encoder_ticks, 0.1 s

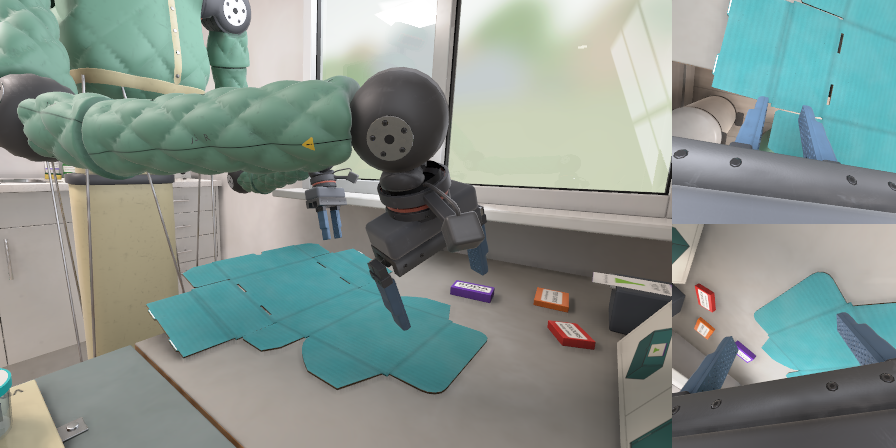R joints 38 4 -28 60 46 -78 46, 915 11 864, 6 49 -87, -43 -78 -46, 110. L joints -16 14 -5 121 12 -86 13, 514 273 833, 29 -5 -96, 2 -100 6, 35. Torso joints 922. Base. Camera 1059 -353 1004, -64 75 -17, 76 65 2
2477,2097,1727,2729,2571,1157,2570,110,1866,2210,1996,3426,2188,1072,2199,35,922,0,0,2048

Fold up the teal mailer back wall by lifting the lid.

2476,2098,1726,2732,2569,1157,2570,110,1937,2235,1999,3359,2215,999,2179,44,922,0,0,2048
